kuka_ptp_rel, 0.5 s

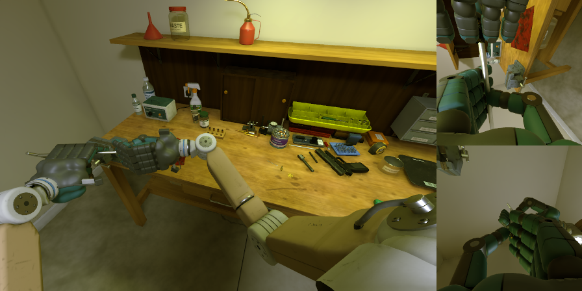R joints 25 5 84 86 -61 -158, 634 23 291, 40 92 0, -92 40 2, 0, tips 0 -13 180, 43 11 183, 14 11 183, -14 11 183, -43 11 183. L joints 19 6 109 23 -65 -14, 670 140 249, 81 -36 -46, -42 19 -89, 0, tips 0 -29 148, 43 -48 185, 14 -48 185, -14 -48 185, -43 -48 185. Torso joints 687. Camera 96 -39 694, 67 -36 -65, -46 -89 0

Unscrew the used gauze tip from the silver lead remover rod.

R: PTP_REL {A1 -0.18, A2 -0.17, A3 0.25, A4 -0.15, A5 0.40, A6 -2.44}
R: SET_thumb({thumb_x 0.0, thumb_y 1.9, thumb_z -1.3})
R: SET_index({index_x 0.0, index_y 3.8, index_z 0.2})
R: SET_middle({middle_x 0.0, middle_y 3.8, middle_z 0.2})
R: SET_ring({ring_x 0.0, ring_y 3.7, ring_z 0.2})
R: SET_little({little_x 0.0, little_y 3.8, little_z 0.2})
